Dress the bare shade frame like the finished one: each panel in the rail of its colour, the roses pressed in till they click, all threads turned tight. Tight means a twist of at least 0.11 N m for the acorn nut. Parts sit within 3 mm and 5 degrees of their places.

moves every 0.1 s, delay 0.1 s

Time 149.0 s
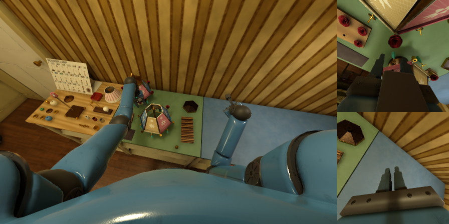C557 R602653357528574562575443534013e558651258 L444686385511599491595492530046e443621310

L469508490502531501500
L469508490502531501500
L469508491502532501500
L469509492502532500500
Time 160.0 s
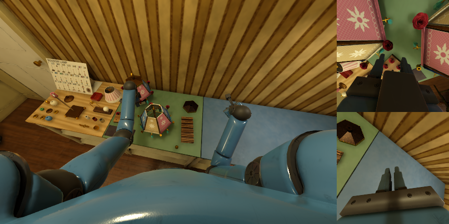C557 R602653357528574562575443534013e558651258 L437681387492598520550522416046e445634296

L482506499505471497500
L481507498505471497500
L481508498505470497500
L482509498505470497500
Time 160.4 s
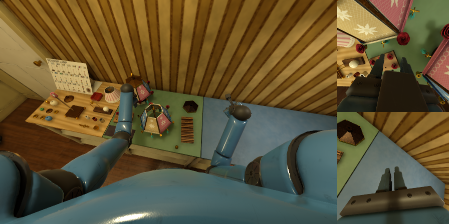C557 R602653357528574562575443534013e558651258 L428684386486597522582523448046e443635294

L482510498505471497500
L481511498506471497500
L481511498506471497500
L481511498506470497500
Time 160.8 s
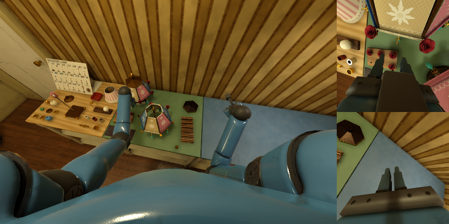C557 R602653357528574562575443534013e558651258 L421688386482596522597522486046e441636293

L481510498506470496500
L482509498506471496500
L482509498506471497500
L482510498507471497500
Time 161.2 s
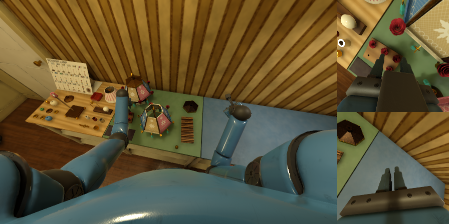C557 R602653357528574562575443534013e558651258 L412693385476595521592515537046e438636294

L483510497507471496500
L484511498506472496500
L485513498506474497500
L489515498505481498500
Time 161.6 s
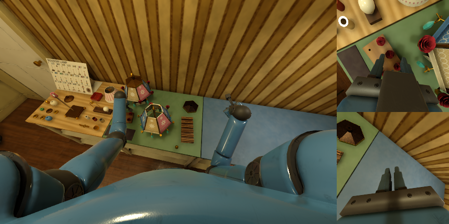C557 R602653357528574562575443534013e558651258 L404698384473594519568505573046e436634295

L494516498503489498500
L498510499501495499500
hold
hold
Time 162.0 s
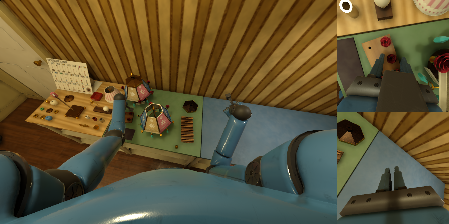C557 R602653357528574562575443534013e558651258 L401704383472594518552500585046e435633296

L500499500
L499501500
L499506500
L499512500500500501500
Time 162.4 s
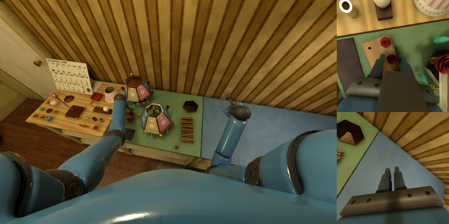C557 R602653357528574562575443534013e558651258 L401705383471594518552500586046e435633297

L499514500
L499513500
L500512500
L500510500
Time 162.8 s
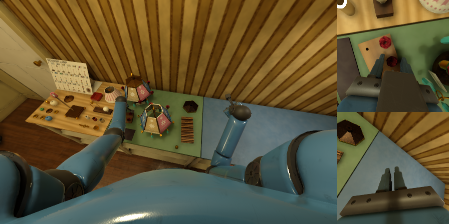C557 R602653357528574562575443534013e558651258 L400711383470594518552500586046e434631298

L500505500
L500501499
hold
L500500499500500500476
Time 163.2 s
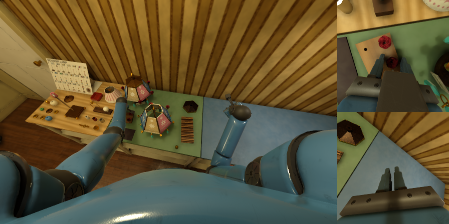C557 R602653357528574562575443534013e558651258 L400713383471594518552500586046e434630300

L500500500
hold
hold
hold
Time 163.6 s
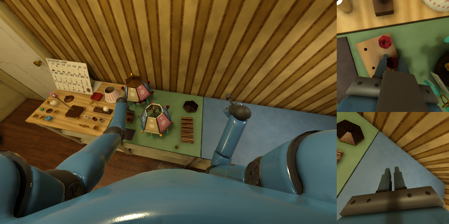C557 R602653357528574562575443534013e558651258 L400713383471594518552500586031e434630300

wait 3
L500489500
L502478500
L511470501498500499500
L521466502496500498500
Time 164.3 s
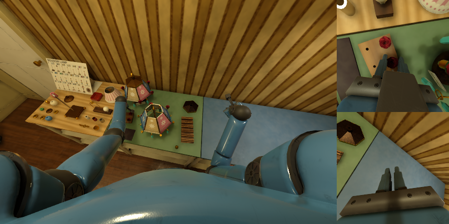C557 R602653357528574562575443534013e558651258 L401708383471594518552500586031e435632297

L531464503495500497500
L538464503494500497500
L542465501494501498500
L542466499496501499500
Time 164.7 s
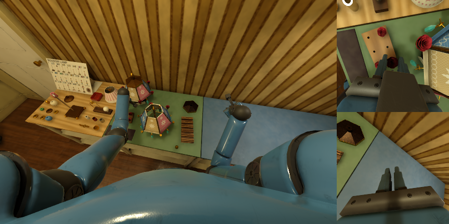C557 R602653357528573562575443534013e558651258 L413693385474596512552504585031e439632299

L541465497498501501500
L541464496500502502500
L540465494502502502500
L538465492504502503500
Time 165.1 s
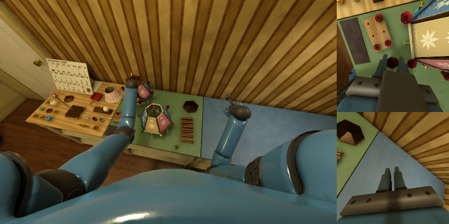C557 R602653357528574562575443534013e558651258 L432677384473596509554507584031e447632299

L538465491505504504500
L538465491507505504500
L540467491508506504500
L543470492509507504500
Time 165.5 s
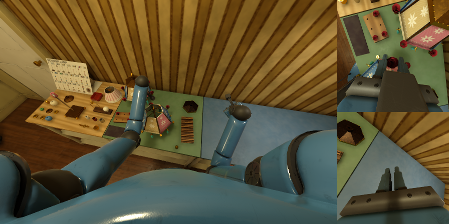C557 R602653357528574562575443534013e558651258 L447664380470594517557504582031e455635295

L546477491508507502500
L549484488507506500500
L550490484507505498500
L550496481506504497500
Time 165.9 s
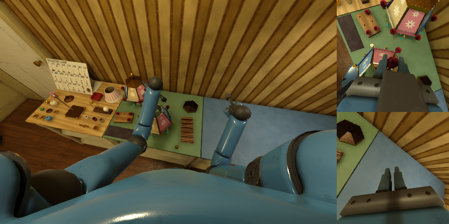C557 R602653357528574562575443534013e558651258 L469651376469589533566495575031e464637290

L548502478503502496500
L547507476501501495500
L544515474499501495500
L541523474497500496500
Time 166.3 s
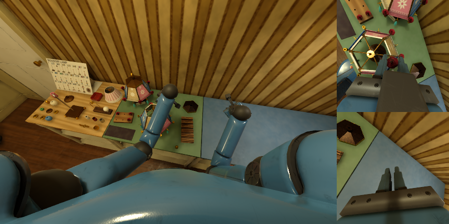C557 R602653357528574562575443534013e558651258 L491652366475588540568487572031e470639283

L534533476494499498500
L526541479491499500500
L518545482490498502500
L511544486491498502500
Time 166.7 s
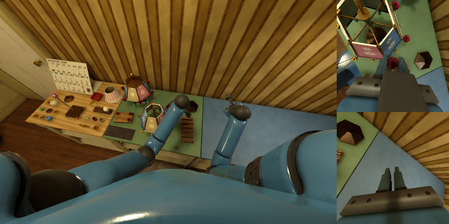C557 R602653357528573562575443534013e558651258 L506665356477592532567491574031e474640278

L506535491494499501500
L502524495497500501500
L500512497
L500503499
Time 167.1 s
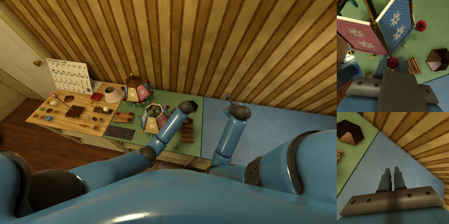C557 R602653357528574562575443534013e558651258 L509681351474594523566500575031e475640277

hold
hold
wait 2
L499504500
L499508500500499499500
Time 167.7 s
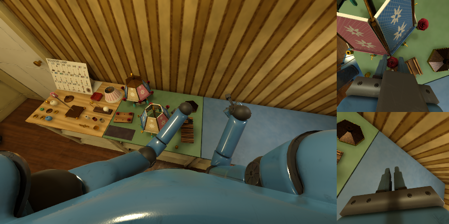C557 R602653357528574562575443534013e558651258 L509682351474594523566500575031e475640277

L499509500
L500507500
hold
hold
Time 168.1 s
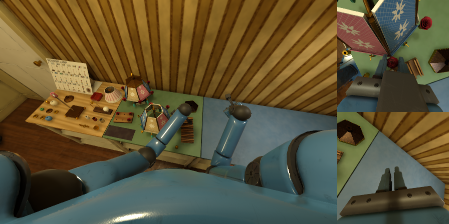C557 R602653357528573562575443534013e558651258 L509685351475594522565500576031e474640277

hold
L499502500
L499504500
L499506500500500501500
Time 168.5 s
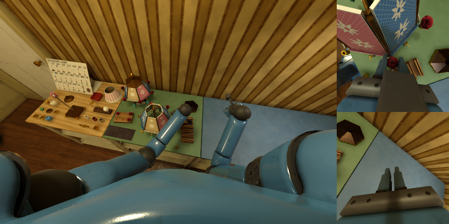C557 R602653357528574562575443534013e558651258 L509686351475594522565500576031e474641276

L499506500
L499505500
L499506500
hold
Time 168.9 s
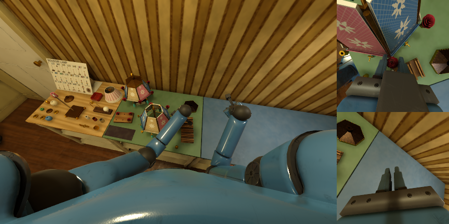C557 R602653357528573562575443534013e558651259 L509688352474594523565500576031e474641277

hold
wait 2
L499502500
L499500500
hold
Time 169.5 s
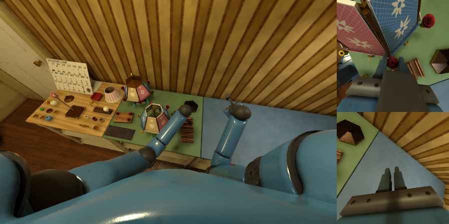C557 R602653357527574562575443534013e558651258 L509688352474594523565500576031e474640277

hold
hold
L499499500500500500510
hold
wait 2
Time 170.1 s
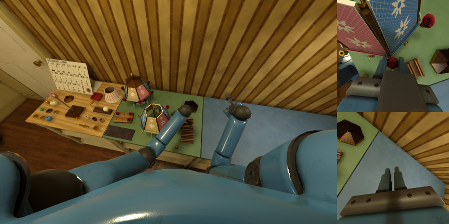C557 R602653357527574562575443534013e558651258 L509688351474594523565500576035e474641276

hold
L500500500
hold
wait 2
L501489499
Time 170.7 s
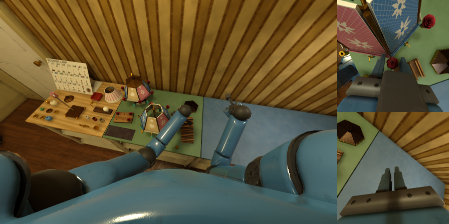C557 R602653357528574562575443534013e558651258 L509688351474594522565500576041e474641276

L503478499499501500500
L506472506495503497500
L507472516490505494500
L504475530486508492500
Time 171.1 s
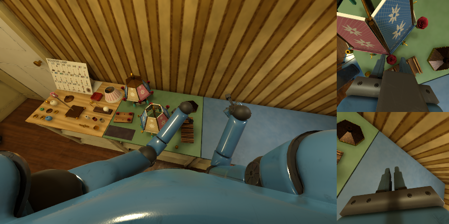C557 R602653357528573562575443534013e558651259 L510680352476595520567501574041e476639279

L499480541483512490504
L491485546483514488500
L482488544485515488500
L472492539488516489500
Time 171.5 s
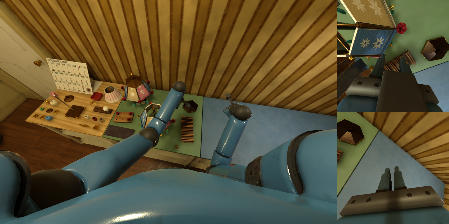C557 R602653357527574562575443534013e558651258 L510671368492600500579507561041e477625299

L464495533490517489500
L458497525493519489500
L453498518496520488500
L451500512499521488500
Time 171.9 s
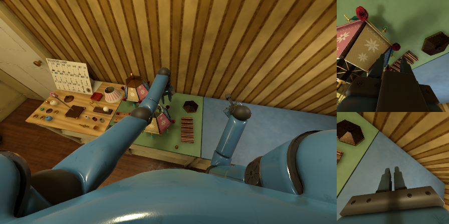C557 R602653357527573562575443534013e558651258 L495669383507598484593500537045e468609316

L449500507502522488500
L449501500505524488500
L450502495507526489500
L452505491507528493500
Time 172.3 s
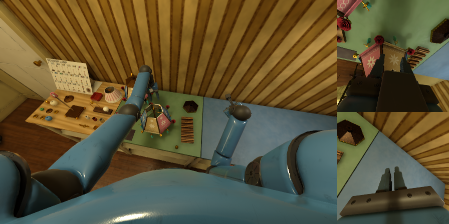C557 R602653357527574562575443534013e558651258 L473669387519596481598482504045e454611318

L456509489507530496500
L460514489505530500500
L463518490503530503500
L466521491502531504500
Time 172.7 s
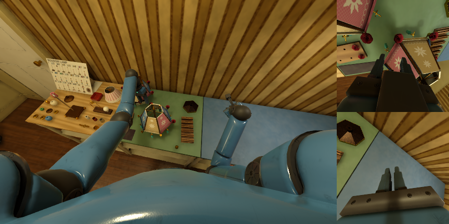C557 R602653357528573562575443534013e558651258 L453673382518597482589476461045e445618313

L469522492502530503500
L470522492502530503500
L470523490502531502500
L471523490503531500500
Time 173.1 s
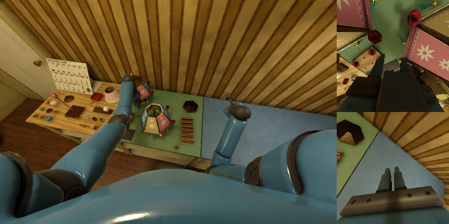C557 R602653357527574562575443534013e558651258 L439682378505598480563482424045e442621310

L472523490505530498500
L473523488506529497500
L474523486507529497500
L476522486509528497500
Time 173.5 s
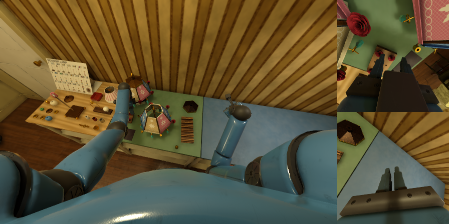C557 R602653357527574562575443534013e558651258 L426693374499599486522486403045e438628303

L478522486509525497500
L485521489507519498500
L491518493504511500500
L496510497502505500500
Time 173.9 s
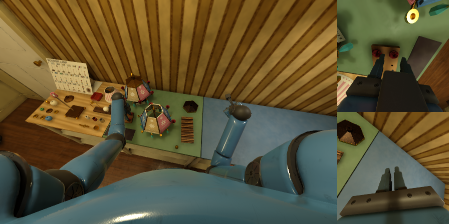C557 R602653357528573562575443534013e558651258 L417703368500600498485498401045e435636292

hold
hold
hold
L501506500
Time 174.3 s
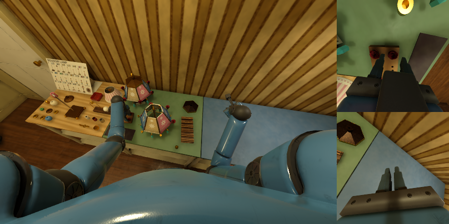C557 R602653357528574562575443534013e558651258 L416705367500600500481500402045e435637290

L501513501
L500515500
L500514500500500501500
L500512500
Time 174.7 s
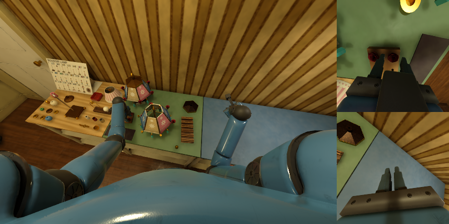C557 R602653357528573562575443534013e558651258 L416710367500600500481500402045e435637291

L500510500
L500506500
hold
hold
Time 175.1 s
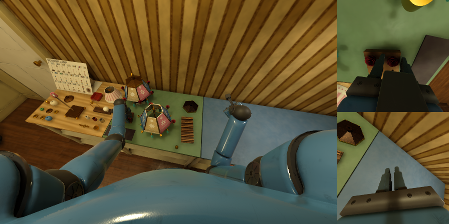C557 R602653357528574562575443534013e558651258 L416714367499600500481500402045e435636292

L500499500500500500477
hold
hold
hold
hold
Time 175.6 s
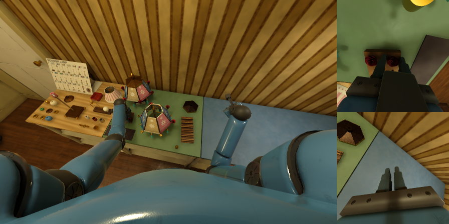C557 R602653357528574562575443534013e558651258 L416714368499600500481500402032e435636292

hold
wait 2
L500491500
L501481500
L506474499500501500500
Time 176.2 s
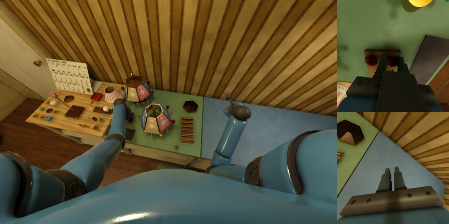C557 R602653357528574562575443534013e558651258 L416713368499600500481500402031e435636292

L513471499499503500500
L522468498499504500500
L529465498499505500500
L532465497499506500500
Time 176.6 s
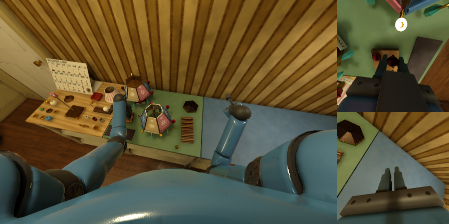C557 R602653357528573562575443534013e558651258 L422700367499600500477500403031e438638289

L532466496500507500500
L530469495500506500500
L527474493500505499500
L520488494500504499500
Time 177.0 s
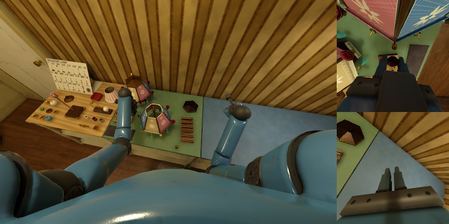C557 R602653357528574562575443534013e558651258 L435685366498600500468500405031e443640287

L512502496
L505505498500501500500
hold
L500500500
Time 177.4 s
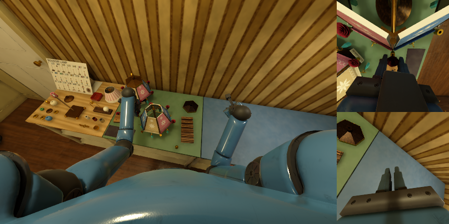C557 R602653357528574562575443534013e558651258 L441683364499600500464500407031e445641286

hold
L500501500
L501504500
L501508500499500500500
L501509500
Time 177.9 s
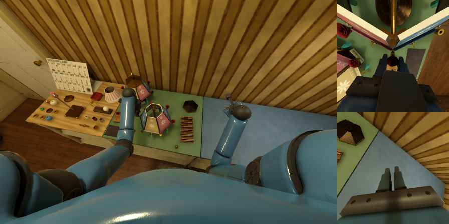C557 R602653357528574562575443534013e558651258 L442684364499600500464500407031e445641285

L500507500
hold
hold
hold
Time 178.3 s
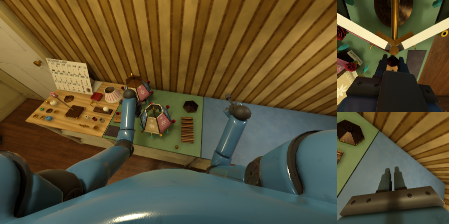C557 R602653357528574562575443534013e558651258 L442687364499600499464499407031e445641285

L500503500
L500506500
L500508500
L500507500
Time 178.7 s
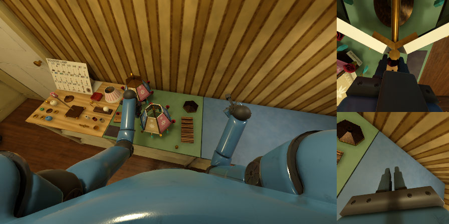C557 R602653357528573562575443534013e558651258 L442689364499600499464499407031e445641285

L500506500
L501505500500500500500
hold
hold
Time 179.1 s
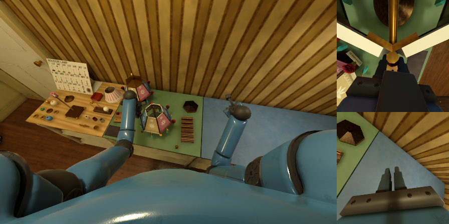C557 R602653357528573562575443534013e558651259 L442689364499600500464500407031e445641286

L501502500
L501500500
hold
hold
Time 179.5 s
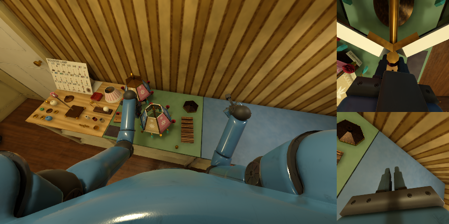C557 R602653357528574562575443534013e558651258 L442689364499600500464500407031e445641285

hold
L501499500500500500510
hold
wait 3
L500500500
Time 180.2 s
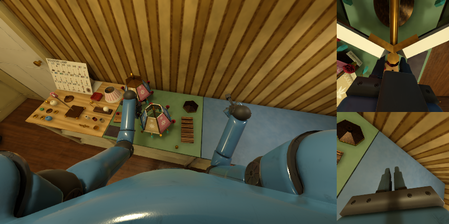C557 R602653357528573562575443534013e558651258 L442689364499600500464500407041e445641285

hold
hold
hold
hold
hold
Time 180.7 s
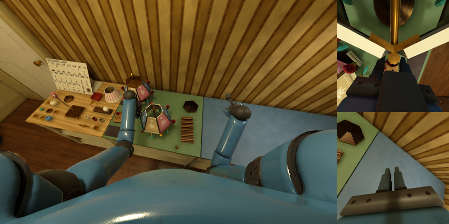C557 R602653357528574562575443534013e558651258 L442689364499600500464500407041e445641285

L500489500
L500479500500499500500
L498476503501492499500
L495480506503484499500
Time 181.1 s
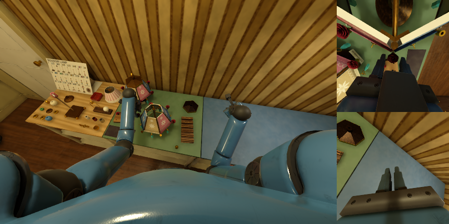C557 R602653357528574562575443534013e558651258 L442683364499600500466500406041e445641285

L492489509504477499500
L491497510504472498505
L490499509503470498500
L489498507502470498500
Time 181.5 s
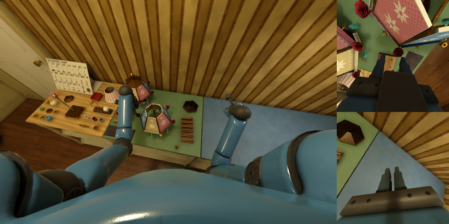C557 R602653357528574562575443534013e558651258 L438679368501600506503506400041e444640287

L488497504501470498500
L488497503501470497500
L488499504501469497500
L488502506502469497500
